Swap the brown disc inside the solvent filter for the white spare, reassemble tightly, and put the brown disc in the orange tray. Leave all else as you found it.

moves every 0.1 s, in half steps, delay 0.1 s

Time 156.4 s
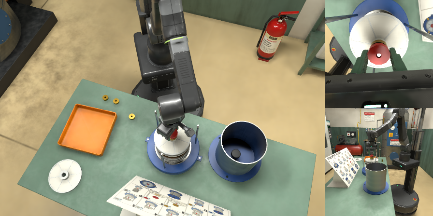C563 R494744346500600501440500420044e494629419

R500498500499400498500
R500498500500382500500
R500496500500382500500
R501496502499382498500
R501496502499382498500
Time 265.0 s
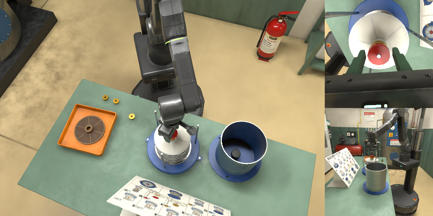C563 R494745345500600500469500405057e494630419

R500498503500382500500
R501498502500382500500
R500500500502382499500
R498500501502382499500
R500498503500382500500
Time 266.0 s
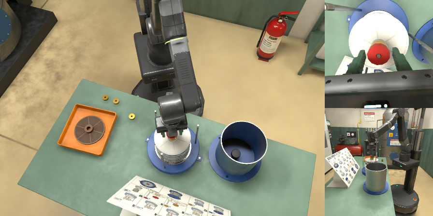C563 R494745345500600500594500533057e494630419

R500500500500382500500
R501498502500382500500
R500498503500382500500
R500498503500382500500
R500500503500382500500
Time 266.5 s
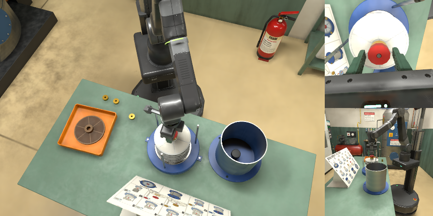C563 R494745345500600500512500599057e494630418

R500498503500382500500
R500498503500382500500
R500498503499382498500
R500500503499382498475
R498498501500382500500
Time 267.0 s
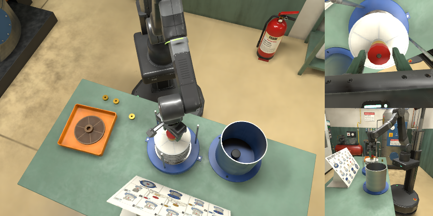C563 R494745346500600500416500555057e494630419

R500498500500390500500
R501498502500430500500
hold
hold
hold
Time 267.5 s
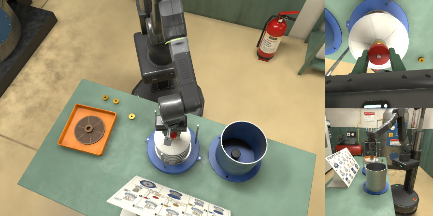C563 R494745345500600500400500505042e494630418

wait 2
R500500503500548500500
R500500503500596500500
R500500503500614500500
R500500503500614500500
R501500502500614500500
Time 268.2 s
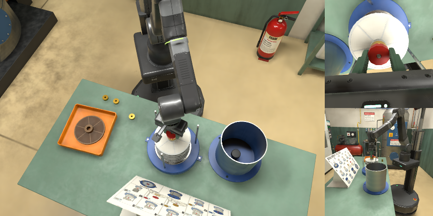C563 R494745345500600500425500566042e494630418

R501500502500616500500
R501500502498616501500
R501500502498614501500
R501500502500614500500
R501500502500616500500
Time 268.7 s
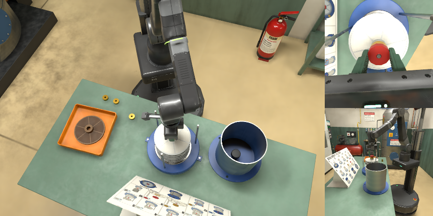C563 R494745345500600500523500597042e494630418

R501500502501616502500
R501500502501616502500
R501500502501614502500
R501500502501614502500
R500500500501616502500
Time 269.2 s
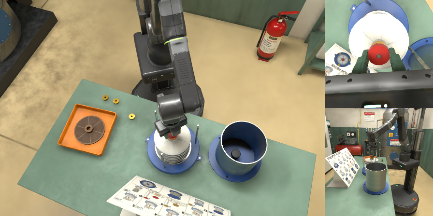C563 R494746346501600500597500526042e494630419

R500500500501616502500
R500500500501616502500
R500500500501618502500
R500500500500620500500
R500500500500612500500
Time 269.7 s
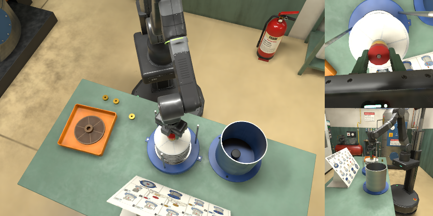C563 R494746346500600499569499428042e494630419

R500500500500572500500
R501500502500530500500
R501500502500514500500
hold
hold
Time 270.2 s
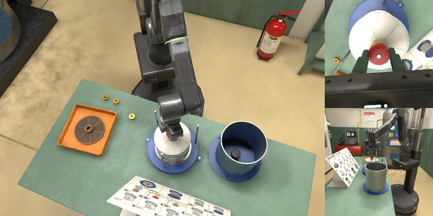C563 R494746345500600500537500407042e494630419

R501500502500510500521
hold
hold
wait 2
R498498501
R498494501
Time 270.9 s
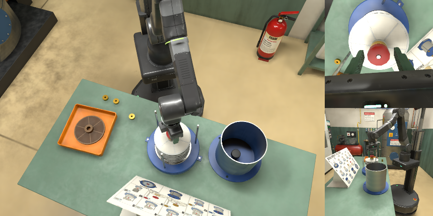C563 R494746345500600500534500406063e494630418

R500472503
R506448505500502500494
R540436510500506500500
R579438515500510500489
R606444517500512500500
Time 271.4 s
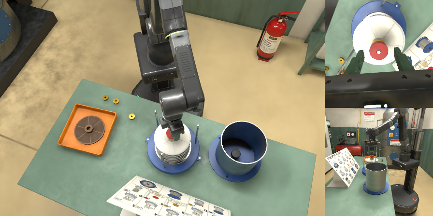C563 R500735346500600500530500405052e496627426

R617456522500512500493
R623474522499512498500
R625496523500514497495
R624522521502514499500
R619544520502512499494
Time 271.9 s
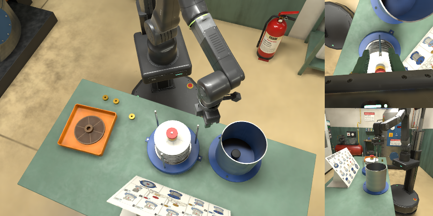C563 R532728352500600500518500402040e507627429

R613556520499510498500
R602558518499510498500
R578548516500510500500
R550534510
R524516505500502497500
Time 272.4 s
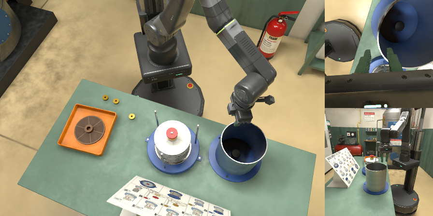C563 R559741357499600500509500400034e521634425

hold
hold
R497500502
hold
R498510501
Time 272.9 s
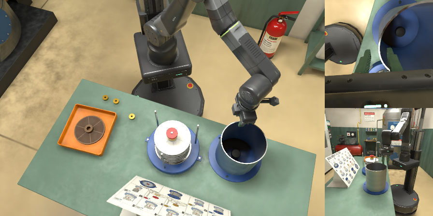C563 R561743357500600500508500400034e522634424

R498526501
R498542501
R498550501
R498546501
R497534502
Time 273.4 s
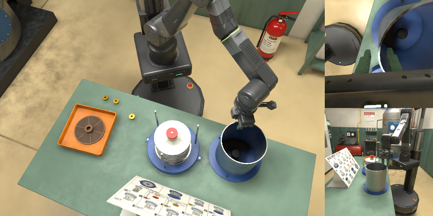C563 R561753357500600500508500400034e525638420

R497520502
hold
hold
R498498501500500500466
hold
hold
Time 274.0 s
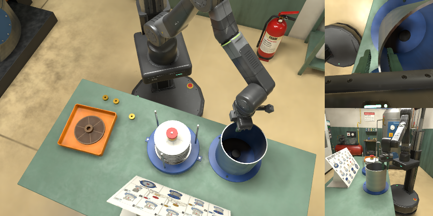C563 R561757357500600500508500400034e526639419

hold
hold
hold
hold
hold
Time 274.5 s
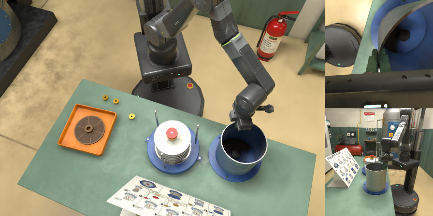C563 R561757357500600500508500400004e526639419

R500472503
R498444501
R496410498
R490382500
R483368501
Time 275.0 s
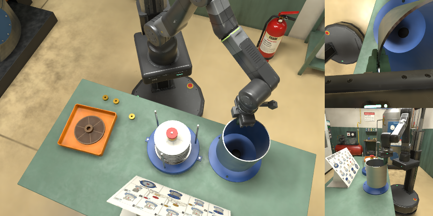C563 R560741358499600503508503400004e521633425

R476366501
R471366502
R471364502
R471366502
R474376502
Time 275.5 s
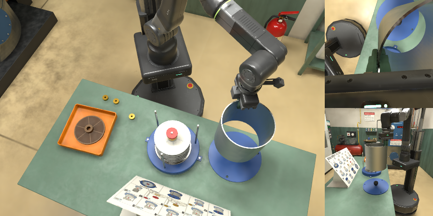C563 R553706358499600503508503400004e509626435

R481416502
R487460500
R492486499494500499500
hold
hold
